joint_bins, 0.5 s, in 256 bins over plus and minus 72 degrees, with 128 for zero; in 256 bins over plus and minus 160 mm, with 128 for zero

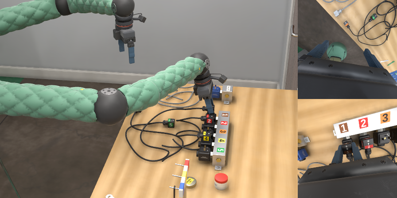R joints 89 37 -96 70 77 -78 69, 1019 -329 84, 21 -14 -97, -55 -84 0, 27. L joints 93 16 -77 94 -87 103 -101, 745 -112 294, 0 0 -100, 0 -100 0, 110. Torso joints 608. Camera 204 -1808 1148, 30 80 -52, 93 -37 -4

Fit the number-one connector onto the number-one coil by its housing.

127 128 128 128 128 129 128 1 128 128 128 128 128 128 128 255 128
